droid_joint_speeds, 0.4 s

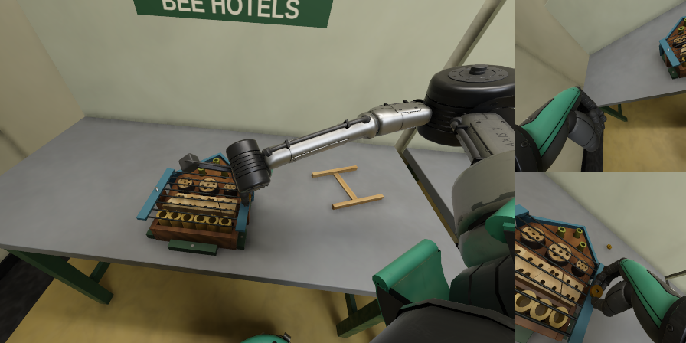R joints 102 56 -110 134 49 -92 116, 410 -189 110, 0 1 -100, 82 -57 -1, 18, tips 14 28 124, 24 61 125, 6 59 125, -10 43 56, -22 42 51. L joints 92 98 -69 129 87 -70 24, 409 336 273, 0 1 -100, -99 16 0, 0, tips 22 -44 80, 17 -48 125, 6 -43 74, -10 -41 66, -22 -39 60. Torso joints 273. Base. Head -28 39. Camera 115 -41 512, 62 -37 -69, -47 -88 4

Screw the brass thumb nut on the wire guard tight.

[0.12, -0.58, -0.06, -0.63, 1.03, -0.48, 1.52, 0.80, -0.008, -0.053, 0.016, 0.006, 0.033, 0.010, 0.001, 0.025, 0.010, 0.000, 0.000, 0.000, 0.000, 0.000, 0.000, 0.00, 0.00, 0.01, 0.00, 0.00, 0.00, 0.00, 1.00, 0.000, 0.000, 0.000, 0.000, 0.000, 0.000, 0.000, 0.000, 0.000, 0.000, 0.000, 0.000, 0.000, 0.000, 0.000, -0.001, 0.000, 0.000, 0.000, 0.00, 0.00]
